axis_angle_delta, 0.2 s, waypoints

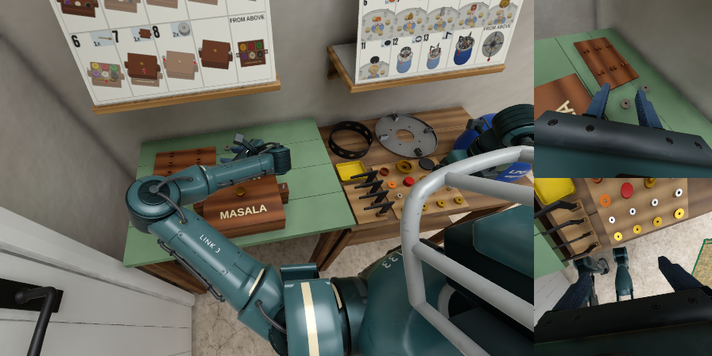R 320 -201 153, 0 0 -100, 0 -100 0, 110. L 503 370 105, 53 69 -50, 79 -61 0, 42. Base. Camera 33 263 686, 54 -1 -84, -6 -100 -3

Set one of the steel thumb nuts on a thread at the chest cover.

right position: 0.0 0.0 0.0
left position: 4.4 1.0 -1.5; rotation: -0.85 0.49 -0.19 2.6
base: 0.0 0.0 0.0
